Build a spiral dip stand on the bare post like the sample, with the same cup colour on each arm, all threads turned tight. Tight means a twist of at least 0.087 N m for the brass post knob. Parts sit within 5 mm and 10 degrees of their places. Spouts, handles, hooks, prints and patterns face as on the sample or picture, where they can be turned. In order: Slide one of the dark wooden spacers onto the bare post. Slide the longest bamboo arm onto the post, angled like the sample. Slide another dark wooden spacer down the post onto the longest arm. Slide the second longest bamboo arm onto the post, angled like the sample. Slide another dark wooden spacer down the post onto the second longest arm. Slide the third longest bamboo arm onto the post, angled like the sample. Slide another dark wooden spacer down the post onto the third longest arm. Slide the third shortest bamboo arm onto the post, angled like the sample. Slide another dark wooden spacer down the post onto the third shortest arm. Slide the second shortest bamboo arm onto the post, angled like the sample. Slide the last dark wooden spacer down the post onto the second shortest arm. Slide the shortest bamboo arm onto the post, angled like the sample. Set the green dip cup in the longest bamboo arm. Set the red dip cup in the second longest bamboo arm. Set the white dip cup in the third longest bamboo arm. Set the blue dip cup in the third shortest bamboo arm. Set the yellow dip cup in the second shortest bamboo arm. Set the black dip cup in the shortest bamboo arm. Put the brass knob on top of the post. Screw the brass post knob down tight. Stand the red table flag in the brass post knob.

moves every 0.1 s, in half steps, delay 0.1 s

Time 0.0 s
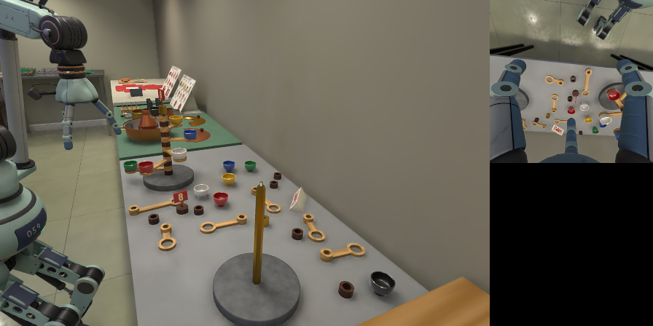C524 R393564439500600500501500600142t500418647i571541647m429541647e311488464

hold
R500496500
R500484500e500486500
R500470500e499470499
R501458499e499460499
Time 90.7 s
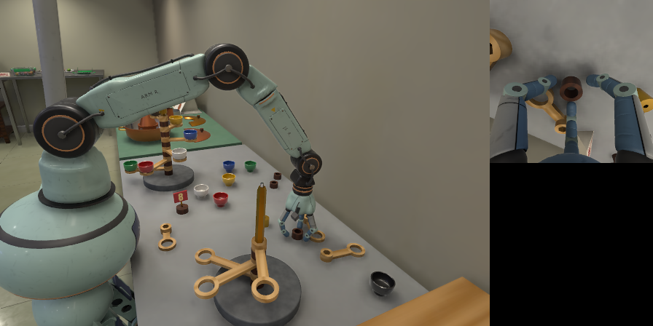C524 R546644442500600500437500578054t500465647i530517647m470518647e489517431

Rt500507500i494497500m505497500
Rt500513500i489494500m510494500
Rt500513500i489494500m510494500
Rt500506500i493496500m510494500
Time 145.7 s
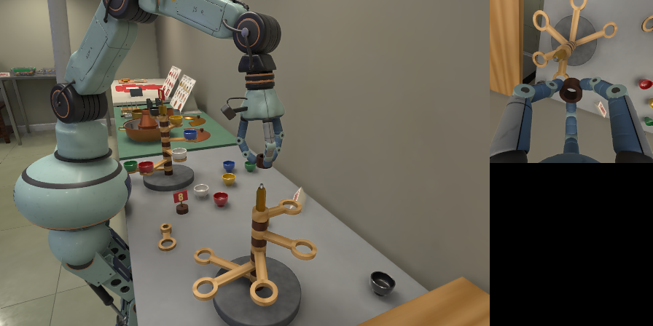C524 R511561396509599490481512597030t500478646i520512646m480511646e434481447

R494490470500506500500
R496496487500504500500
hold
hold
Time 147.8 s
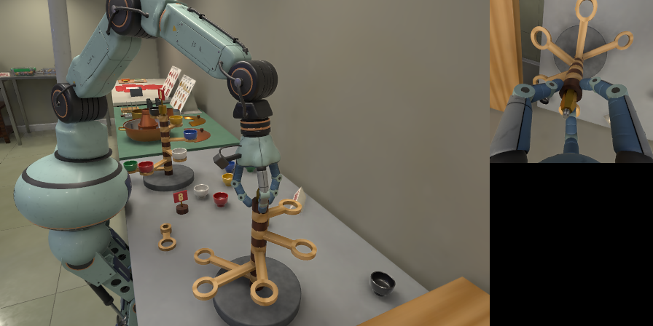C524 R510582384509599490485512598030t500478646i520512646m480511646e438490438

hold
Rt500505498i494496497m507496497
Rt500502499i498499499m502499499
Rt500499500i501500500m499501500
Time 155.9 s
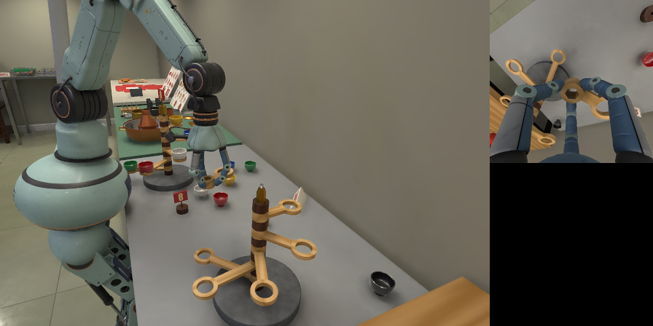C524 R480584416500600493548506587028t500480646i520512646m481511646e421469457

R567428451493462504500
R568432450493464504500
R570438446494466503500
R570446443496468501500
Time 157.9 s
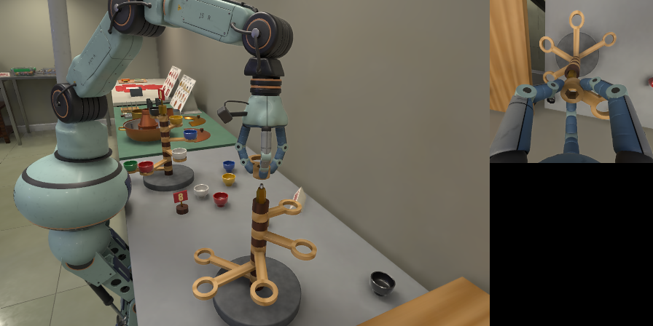C524 R510564385499599488496512599028t500480646i520512646m481511646e439489440

R499528499
R500526500
R500528500
R500530500
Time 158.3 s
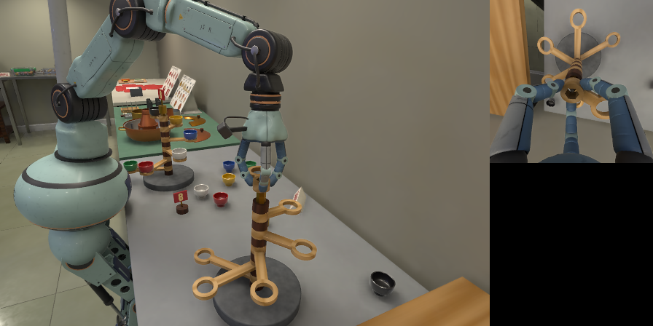C524 R510570384499599488496512599028t500480646i520512646m481511646e440491439

R500526500
R500520500
R500512500
hold
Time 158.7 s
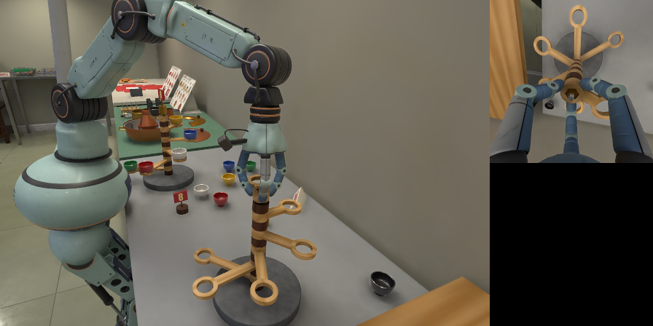C524 R510575384499599488496512599028t500480646i520512646m481511646e441492439

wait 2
Rt500506498i493495497m508496497
R500498500500502500500t500499500i499500500m501500500
Rt500498500i502501500m498501500
R500498500t500496500i503502500m496502500
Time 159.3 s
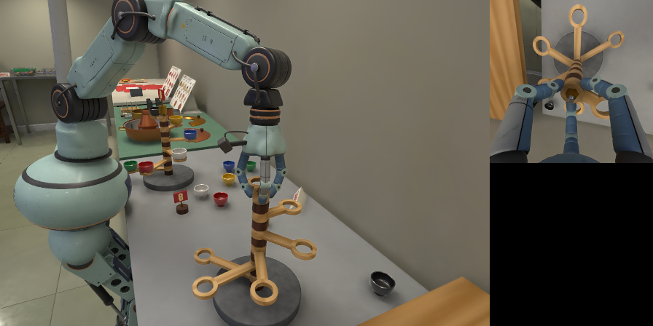C524 R510576384499599488497512599029t500479646i521512646m481511647e441493439

R500484500t500489500i509505500m491505500
R499466501500498500500t500478500i518511500m481511500
R500448508500496500500i515508500m484509500
R502440526500494500500
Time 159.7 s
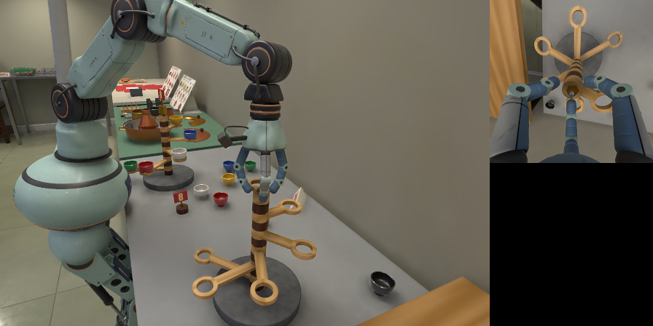C524 R510572384499599488497512599051t500467647i530517647m472516647e440491439

R505454558501490501500
R506476588503484503500i501501500
R506498606504480502500
R505514611506480503500
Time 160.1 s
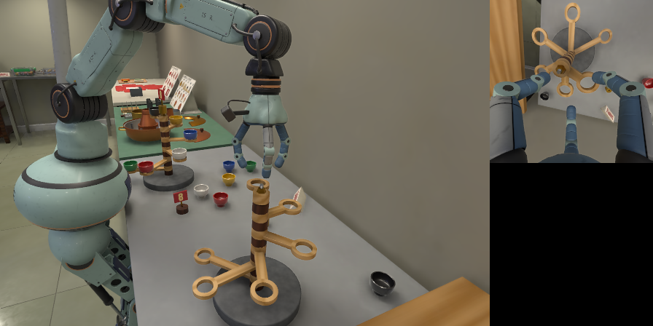C524 R511563396499599488489511599074t500455646i539522647m461522647e438485446

R504526609506482503500
R505530608504482502500
R505532611504480502500
R504532609503480503500
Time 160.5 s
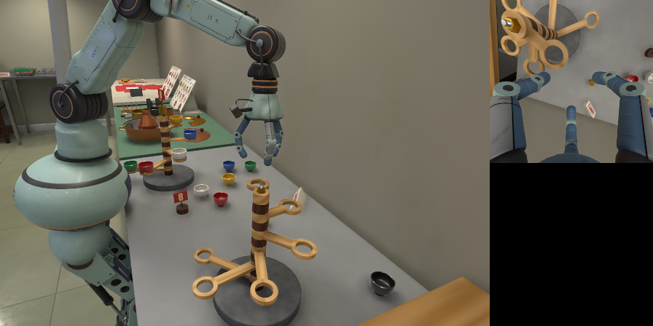C524 R512568420499600491475508596074t500455646i539522647m461522647e436480457

R502536608503480503500
R502536608504480502500
R502536608504478502500
R502536608504478502500
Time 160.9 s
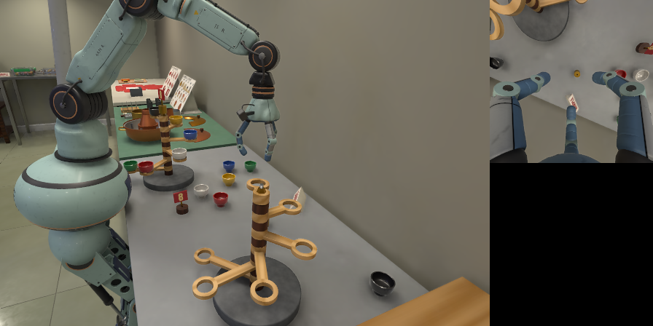C524 R512575443499600493460506591074t500455646i539522647m461522647e436478466

R502538608504478502500
R501538609504478502500
R499538608503478500500
R501538606503480500500
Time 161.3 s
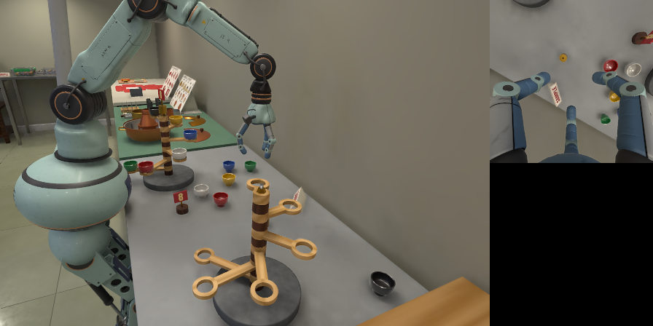C524 R513583467499600495445504584074t500455646i539522647m461522647e438479475

R501538606503480500500
R499538608504478502500
R499536605504478502500
R499538608503478500500
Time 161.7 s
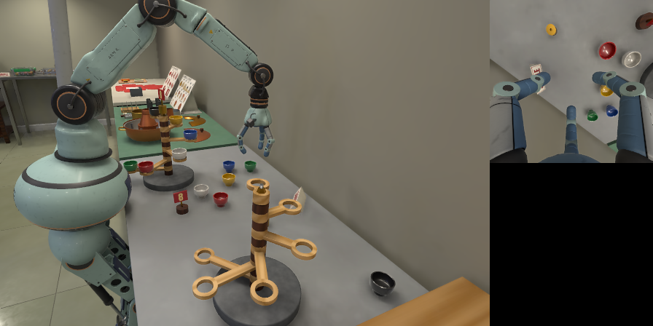C524 R513592490499600496432502574074t500455646i539522647m461522647e441483485

R498540609503480500500
R497540607503480500500
R499538605503480500500
R498538606503480500500
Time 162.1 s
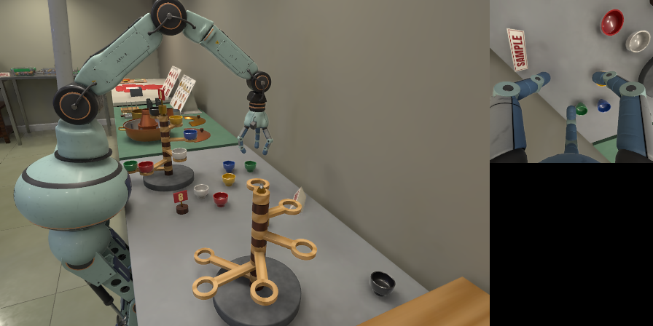C524 R512600513499600497422501562074t500455646i539522647m461522647e444489495

R498540606503482500500
R498542606504482499500
R498544606503482497500
R495544606503482497500
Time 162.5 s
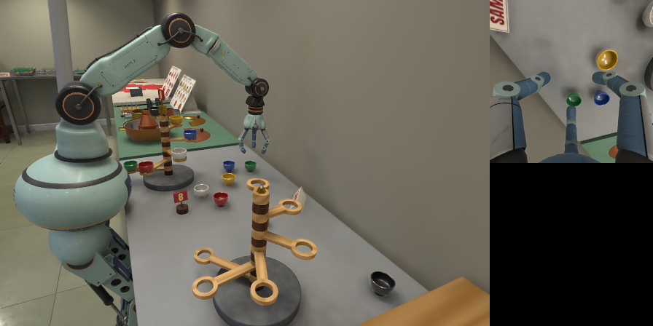C524 R512609536499600498414500550074t500455646i539522647m461522647e447499507

R495546600503484500500
R497550596503486500500
R497552579503488497500
R497548558503492497500
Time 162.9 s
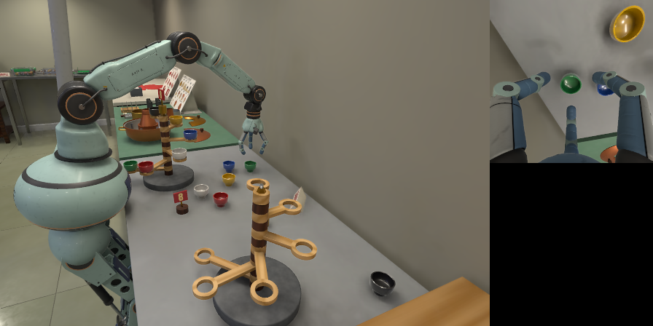C524 R512619558499600499408499539074t500455646i539522647m461522647e449512519

R498540532501496499500
R500528511
R501514501
hold
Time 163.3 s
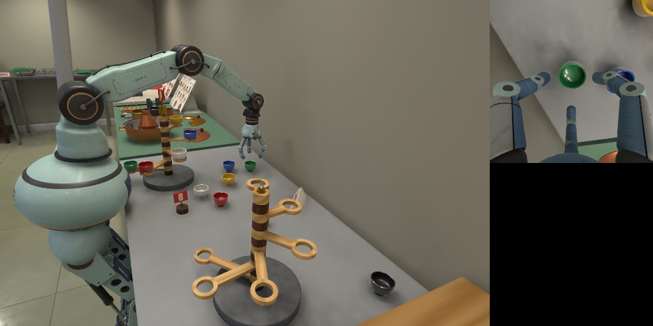C524 R511627567500600500407500536074t500455646i539522647m461522647e450521524

hold
hold
hold
R499512499
R499524499
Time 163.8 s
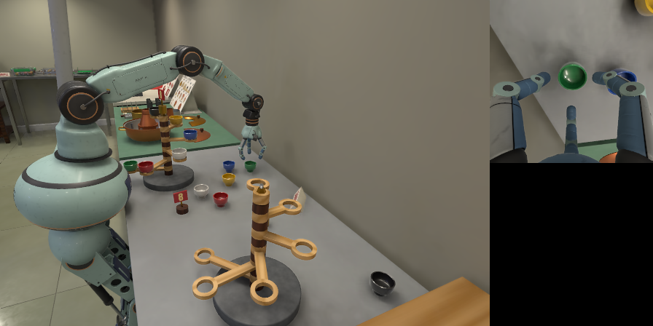C524 R511628566500600500407500536074t500455646i539522647m461522647e450521524

R500536497
R500540497
R497538497
R500528500
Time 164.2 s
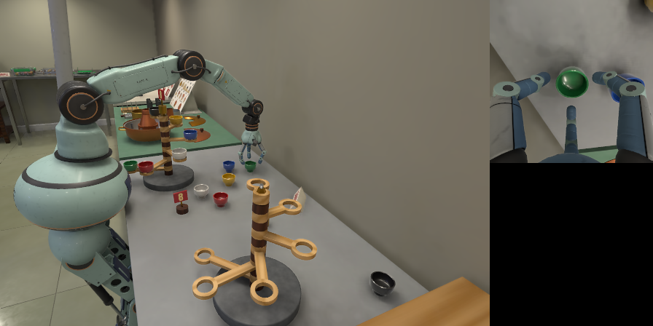C524 R511635566500600500407500536074t500455646i539522647m461522647e451526525

R500522500
R500516500
hold
hold
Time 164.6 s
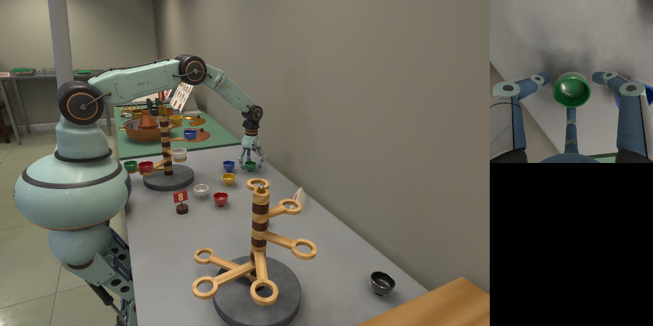C524 R511640566500600500407500536074t500455646i539522647m461522647e452529525

hold
Rt500512500i490494500m510494500
R500500500500502500500
Rt500512500i489494500m511494500
R500498500t500502500i497498499m503498499
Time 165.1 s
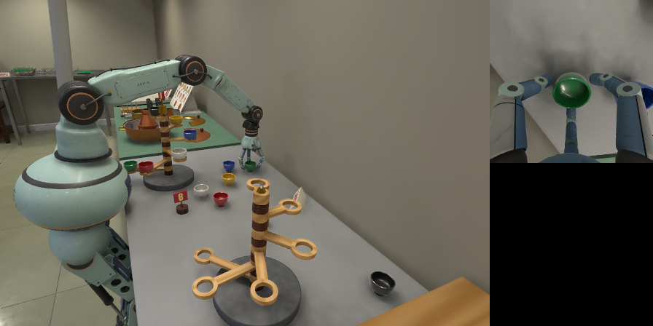C524 R511640566500600500407500536058t500464646i533519647m467519647e452529525

R500484500500498500500t500505499i493496498m507496498
R499468496t500509497i488492495m511494496
R494454473500504500500t500511496i486491495m513493495
R490450446500508500500m512494496
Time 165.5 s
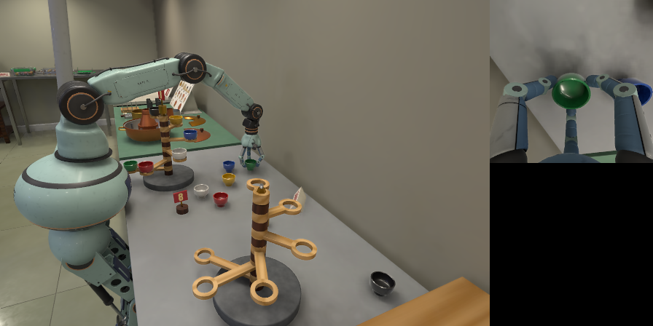C524 R511637566500600500407500536051t500467646i529517646m472516646e451526525

R487456422501512501500t500510497
R482468405500514503500
R479478396499516501500
R478484395499518501500
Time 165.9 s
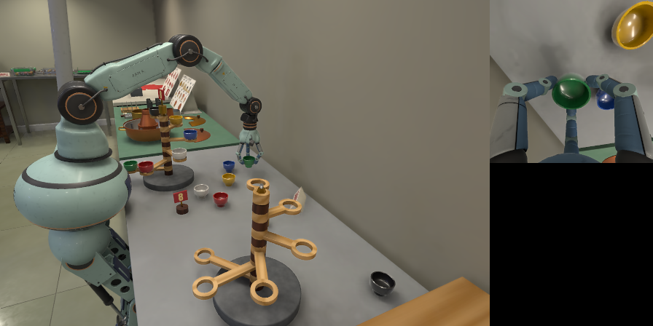C524 R508628550500600501410500543050t500467646i529517646m472516646e450510516

R479486396499520501500
R478488395499522501500
R478492395499522501500
R478492395499522501500
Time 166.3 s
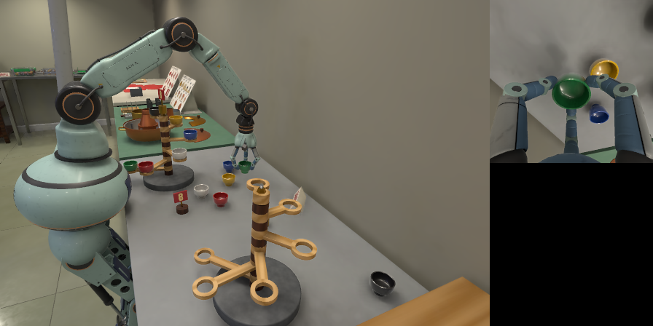C524 R503625527500600501417499556050t500467646i529517646m472516646e448499505

R478492395499524501500
R478492395497526500500
R478492395497528500500
R476492396500528500500
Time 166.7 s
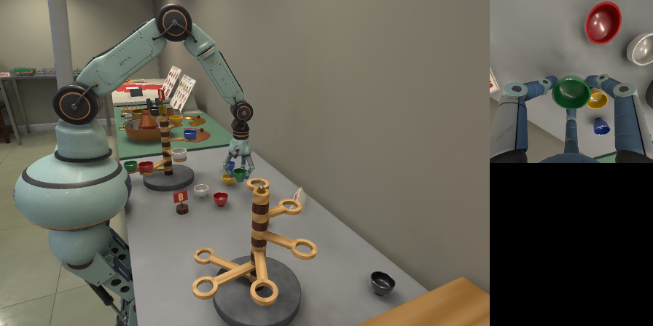C524 R498623504500600500429500570050t500467646i529517646m472516646e447492493

R475492394500528500500i488491495m511493496
R476492396499528501500
R478490395499530501500
R478490395499532501500
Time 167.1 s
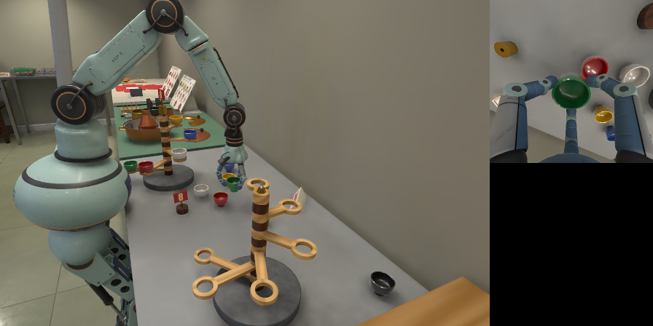C524 R493622482500600501445499584050t500467646i529517646m472516646e445487481

R476490396497532500500
R476490396497532500500
R476488396499530501500
R475488394499530501500
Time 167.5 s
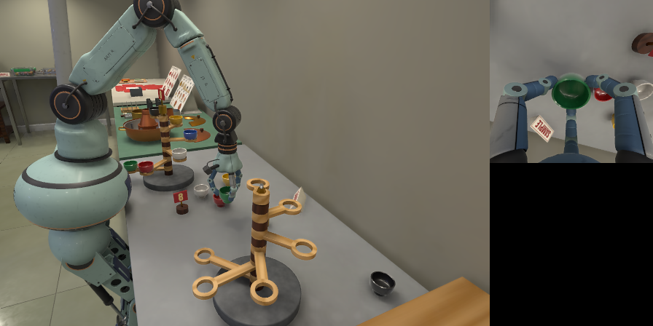C524 R488620459500600500467500594050t500467646i529517646m472516646e442484469

R475488394499530501500
R476488396499530501500
R476488396500530500500
R476490399499528499500
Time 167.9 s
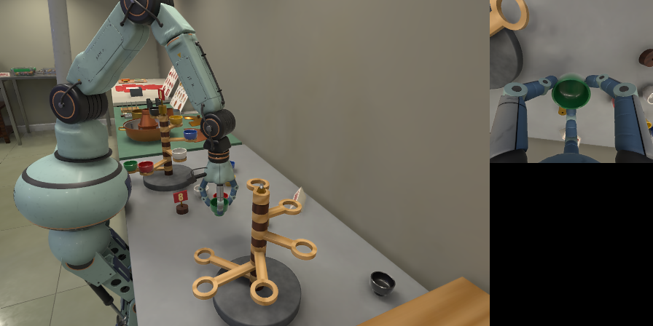C524 R482617436499600500489500599050t500467646i529517646m472516646e439483457

R480492412497524500500i488490496
R482492432499518501500
R489494453500512500500
R494496470499508499500
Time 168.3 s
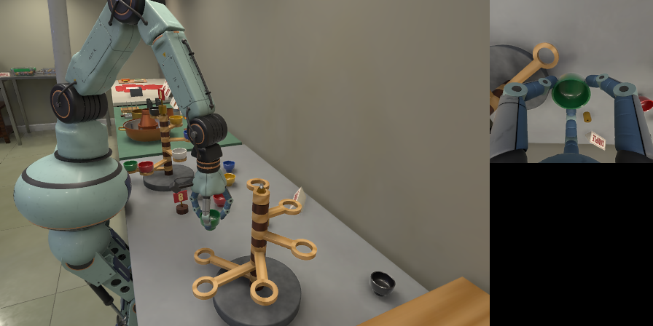C524 R478615417499600500507500600050t500467646i530516646m472516646e436483447

hold
Rm510493497
hold
R500500500
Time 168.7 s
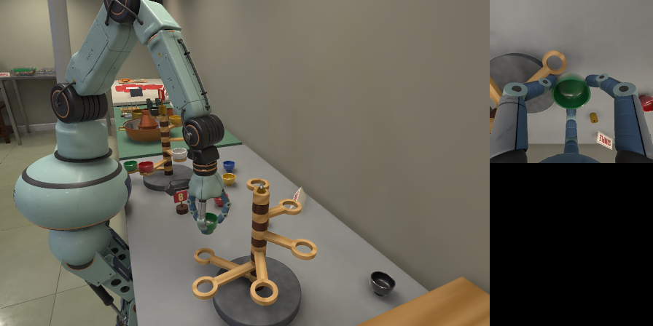C524 R477615413500600500511500599050t500467646i530516646m472516646e435483445

hold
hold
hold
R499506487
R497512476499500501500
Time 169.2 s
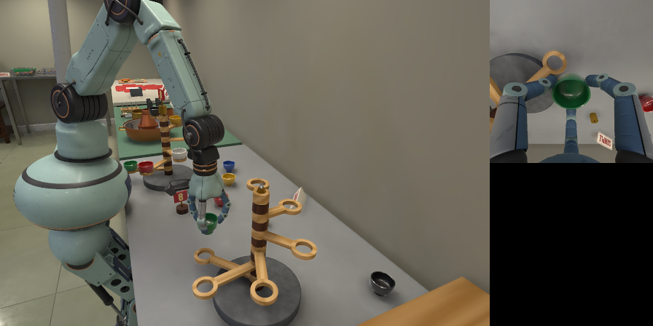C524 R477615414500600500511500599050t500467646i530516646m472516646e435483445

R497520467497500500500
R497526462
R496532463497500500500
R495534469497500500500
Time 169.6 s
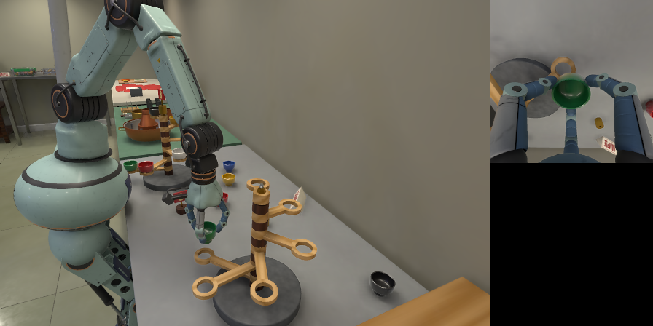C524 R476619407500600499511501599050t500467646i530516646m472515646e437487441

R496532481
R499526493
R500522500
R501518501
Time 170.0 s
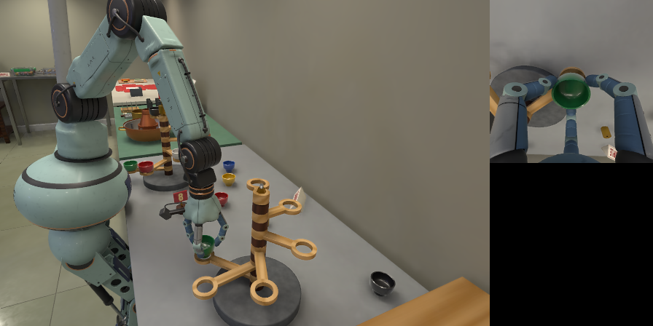C524 R476625402500600498511502599050t500467646i530516646m472515646e439492437

R500516500
R500514500
hold
R500502500
